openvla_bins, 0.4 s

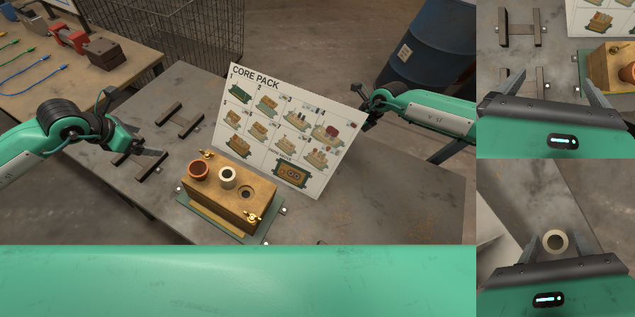R 391 -102 803, -16 34 93, 81 -49 32, 62. L -263 -52 623, 40 10 91, 72 59 -38, 110. Base. Head 0 57. Camera 670, 0 -54 -84

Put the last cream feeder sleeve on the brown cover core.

128 129 129 128 128 128 90 128 128 128 128 128 128 255 128 128 128 128 128
